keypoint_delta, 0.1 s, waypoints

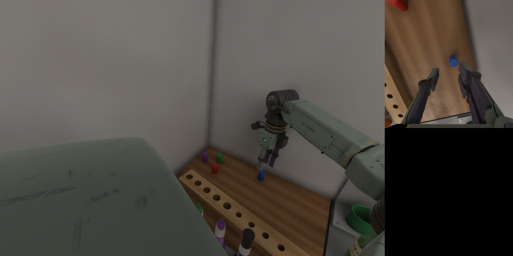R 269 466 513, -1 100 -1, 82 1 57, 39. Base. Camera 1364, 0 52 85, 100 0 0

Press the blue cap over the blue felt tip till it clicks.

R505520510502501502502499502 B500500500
